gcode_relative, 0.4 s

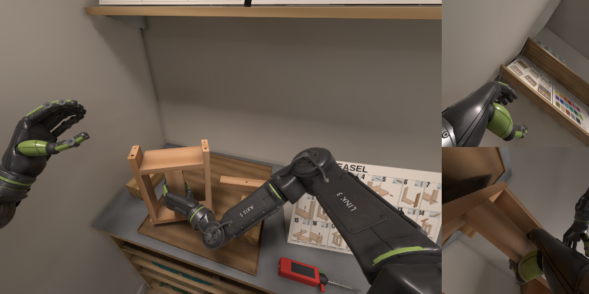R 537 34 175, 99 -6 11, 6 100 -1, 0, tips 17 38 119, 20 53 122, 5 43 119, -12 50 120, -27 66 108. L 486 200 455, 18 -96 20, -80 -26 -54, 60, tips 15 -9 125, 21 -84 125, 4 -85 125, -12 -85 122, -27 -87 109. Base. Head -13 38. Camera 109 -17 638, 77 -18 -61, -22 -98 0

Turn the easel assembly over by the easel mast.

T1 G91 G1 X1.2 Y1.2 Z-6.3 A-0.6 B-3.0 C2.3 S0.0
T2 G91 G1 X0.0 Y0.0 Z0.0 A0.0 B0.0 C0.0 S60.4
